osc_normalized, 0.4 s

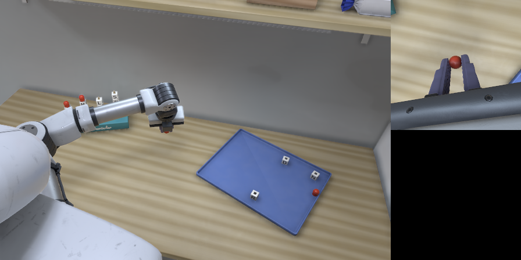R 806 87 128, 35 20 -92, 50 -86 0, 19. Base. Camera 91 -289 867, 69 26 -68, 36 -93 2

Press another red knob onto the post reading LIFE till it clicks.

[0.099, 0.577, 0.074, -0.001, 0.001, 0.006, 1.00, 0.000, 0.000, 0.000]
